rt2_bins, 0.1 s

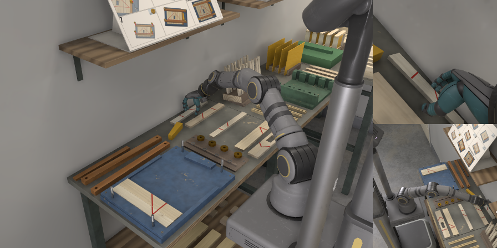R 653 -220 15, 10 1 -100, 99 6 10, 40, tips 13 13 104, 18 66 105, 3 66 105. Base. Camera -238 831 807, 56 -64 -53, -76 -66 -1

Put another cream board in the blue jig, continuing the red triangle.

0 127 128 128 128 132 128 129 128 128 128 128 128 128 128 128 128 128 128 128
